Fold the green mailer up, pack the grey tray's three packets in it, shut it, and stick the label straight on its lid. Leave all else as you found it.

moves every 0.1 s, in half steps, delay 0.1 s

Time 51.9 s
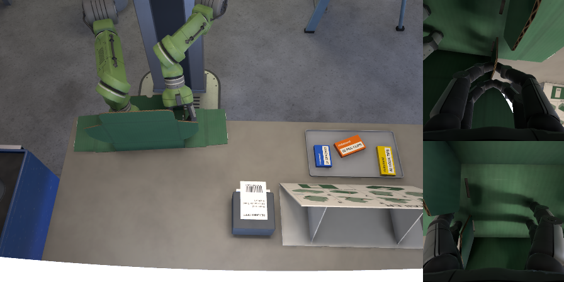C564 R427770391500600500600500510126t518428647i518572646m482572646r482428647e408709465 L472756385513582443597501523000t518507645i518494646m482495645r482505645e494721489

R496488508t500505500i500495500m500495500r500504500
R494486506t501504501i500492502m500492502r500507502 Li499533477
R490488504498502500500t501510502i500483503m500482504r500517504 Li499533477
R488492504t501517503i500473504m500473504r500527504 Li499533477
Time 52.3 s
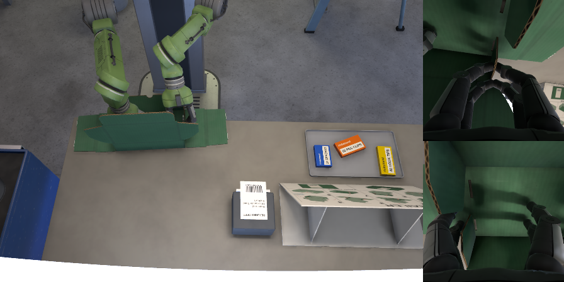C564 R426768391499600500600501510117t518433648i518566648m482566648r482433648e407709466 L472756384513582444597501523000t518507645i518495645m482495645r482505645e494721489

R488494504t500499498i500502498m500501498r500498498 Li498533477
R490494502t500495497i500507496m500507496r500492496 Li498533477
R490494502t500497497i500508496m500510496r500492496 Li498533478
R490494502498502500500i500502498m500501498r500503498 Li498533478
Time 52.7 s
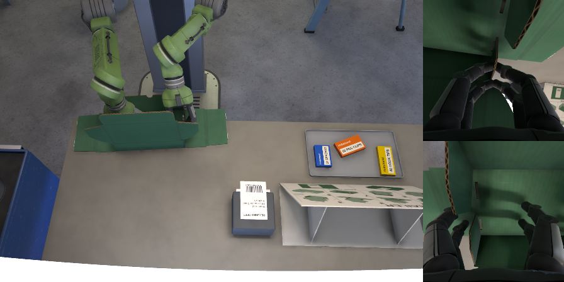C564 R423767392499600500600501509107t518437647i518560648m482559648r482440648e406709467 L472756384513582444597501523000t518507645i518495645m482495645r482505645e494721489

R490496502t500508500i500495499m500494499r500509499 Li498533478
R490496502t500508500i500497500m500496500r500503500 Li498533478
R490496502t500509500i500493500m500493500r500504500 Li498533477
R490496504t500508500r500504500 Li498533478
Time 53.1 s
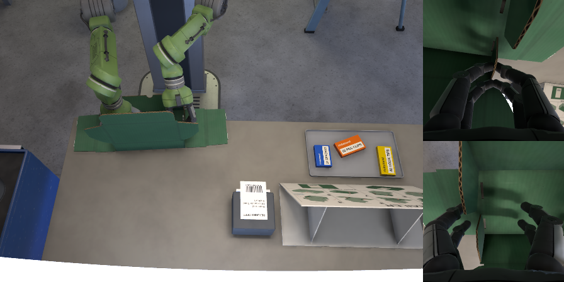C564 R421766392500600499600501508095t518446647i518556647m482556647r482446647e405709468 L472756384513582444597501523000t518507645i518495645m482495645r482505645e494721489

R490494504500502500500t500507500i500492500m500491500r500509500 Li498533478
R488494502t500506500i500490500m500495500r500504500 Li498533478
R488494502t500505500i500489500m500492500r500507500 Li498533478
R490494502t500505500i500496500m500495500 Lt502476486i498533478
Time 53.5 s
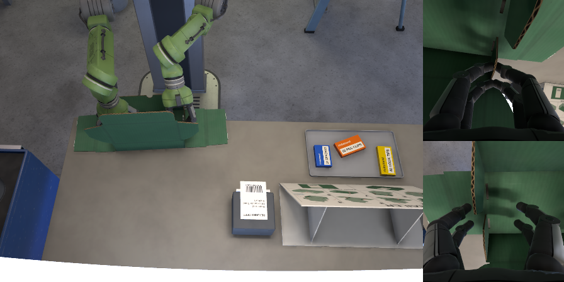C564 R419765393500600499600500507076t518455647i518547647m482548647r482452647e405709469 L472756384513582444597501523000t518507645i518495645m482495645r482505645e494721489

R490494502498502498500t500505500i500495500m500491500r500508500 Li497533478
R490496502t500506500i500495500m500495500r500505500 Li497533478
R490496504t500509500i500491500m500492500r500508500 Li497533478
R490494504t500505500i500495500m500495500r500505500 Li497533478
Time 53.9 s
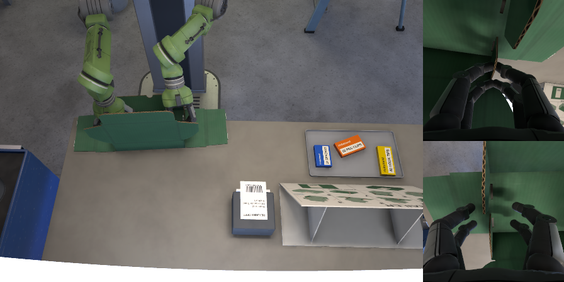C564 R416764393501600498600500506063t518461647i518540647m482540647r482459647e404709470 L472756384513582444597501523000t518507645i518495645m482495645r482505645e494721489

R492494502t500505500i500495500m500495500r500505500 Li497533478
Rt500503500i500495500m500495500r500505500 Li497533478
Ri500497499m500497499r500503499 Li497533478
Rt500507498i500490498m500490498r500510498 Li497533478
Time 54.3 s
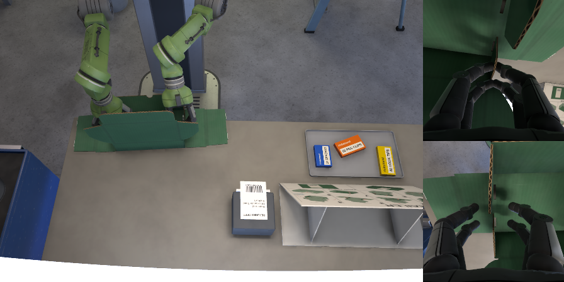C564 R415763393501600498600499506050t518468647i518534647m482534647r482465647e403709470 L472756384513582444597501523000t518507645i518495645m482495645r482505645e494721489

Rt500504500i500496500m500497500r500504500 Li497533478
Rt500503500i500496500m500496500r500504500 Li497533478
Rt500503500i500495500m500495500r500505500 Li497533478
Rt500501500i500499500m500500501r500501500 Li497533478
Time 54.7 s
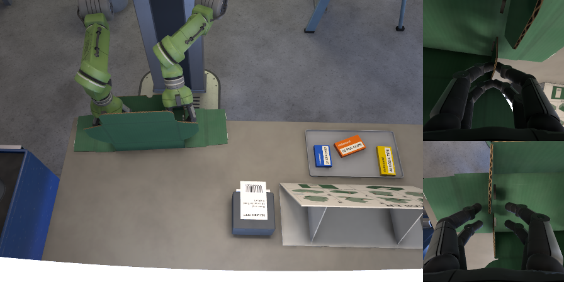C564 R415763393501600498600500506040t518472646i518528646m482529646r482471646e403709470 L472756384513582444597501523000t518507645i518495645m482495645r482505645e494721489

Rt500504500i500496500m500496500r500504500 Li497533478
Rt500503500i500496500m500496500r500504500 Li497533478
Rt500500501i500500501m500499500r500500501 Li497533478
R500500502t500502500i500497500m500497500r500503500 Li497533478
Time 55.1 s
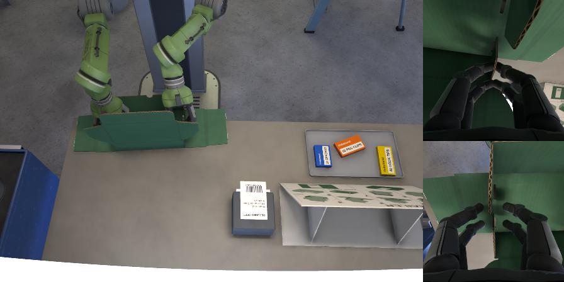C564 R415763393501600498600500506032t518476646i518524646m482524646r482476646e403709470 L472756384513582444597501523000t518507645i518495645m482495645r482505645e494721489

Rt500508498i500489497m500489497r500511497 Li497533478
Rt500501500i500499500m500499500r500501500 Lt501476485i497533478
Rt500502501i500499501m500499501r500502501 Li497533478
Rt500501500i500499500m500499500r500501500 Li497533478
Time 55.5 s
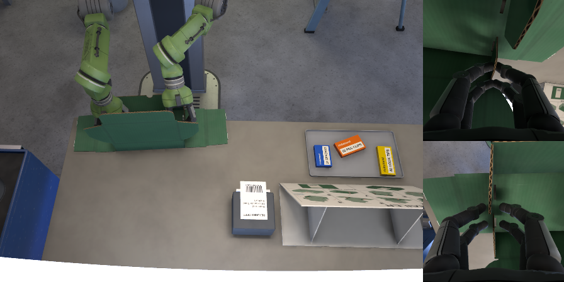C564 R415763393501600498600500506024t518479646i518519646m482520645r482480646e403709470 L472756384513582444597501523000t518507645i518495645m482495645r482505645e494721489

Rt500501500i500500501m500501501r500500501 Li497533478
Rm500499500r500501500 Li497533478
Rt500503501i500497501m500498501r500503501 Li497533478
Rm500496500r500504500 Li497533478
Rt500501500i500496499m500498500 Li497533478
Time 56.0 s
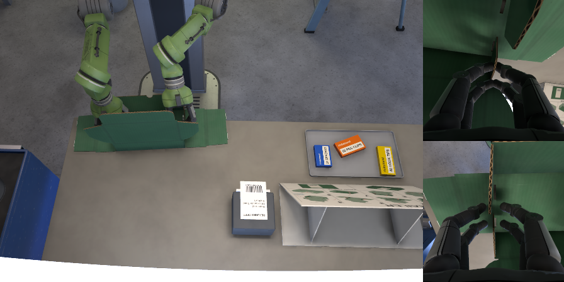C564 R415763393501600498600500506021t518481647i518518647m482519646r482481647e403709470 L472756384513582444597501523000t518507645i518495645m482495645r482505645e494721489

Rt500507497i500489496m500490497r500510496 Li497533478
Rt500505500i500496500m500497500r500504500 Li497533478
Rm500497501r500503501 Li497533478
Rt500498501i500502501m500501501r500498501 Li497533478
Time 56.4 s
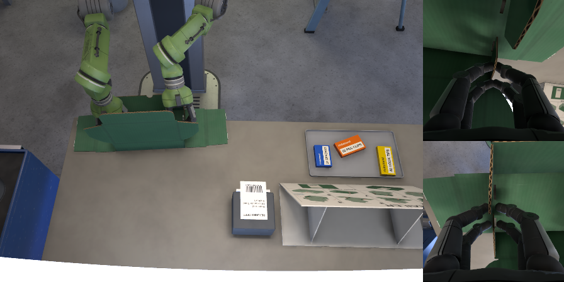C564 R415763393501600498600500506008t518487646i518511646m482513645r482488645e403709470 L472756384513582444597501523000t518507645i518495645m482495645r482505645e494721489

Rt500505498i500491497m500490497r500509497 Li497533478
Rt500504500i500496500m500497500r500504500 Li497533478
Ri500497501m500497501 Li497533478
Rt500498501i500503501m500503501r500497501 Li497533478
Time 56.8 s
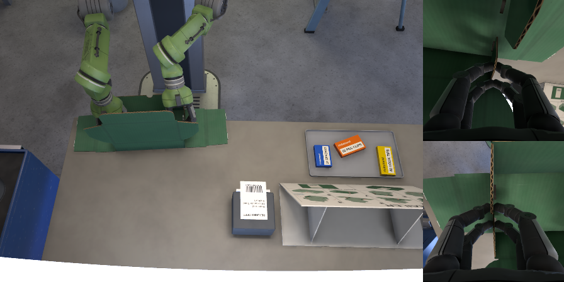C564 R415763393501600498600500506002t518490646i518508646m482509646r482491646e403709470 L472756384513582444597501523000t518507645i518495645m482495645r482505645e494721489

Rt500503498i500494497m500494497r500505497 Li497533478
Rt500512494i500483492m500483492r500516492 Li496533478
Rt500517493i500477489m500477489r500523489 Li496533478
Rt500515493i500480490r500521490 Li496533478
Rm500480490 Li496533478
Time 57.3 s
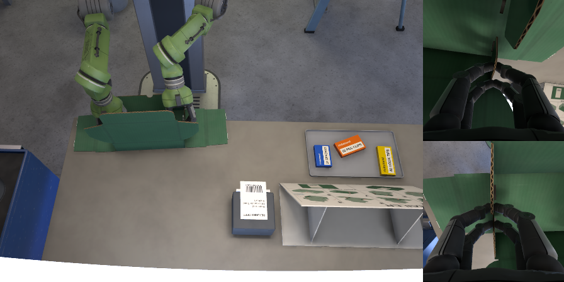C564 R415763393501600498600500506000t518492646i518506645m482507645r482493645e403709470 L472756384513582444597501523000t518507645i518495645m482495645r482505645e494721489

Ri500480489 Li496533478
Li496533478
Li496533478
Li496533478
Li496533478
Li496533478
Li496533478
R500498500 Li496533478
Li496533478
R500498502 Li496533478
R500498502 Li496532478
Li496532478
R500498502 Lt501477486i496531480m500532479r500468479
R500498512500504500500 L500510506502502500500t501480488i496528483m500528482r500472482
R501498526500508500500 L500510512502508498500t501482489i496525485m500526484r500474484
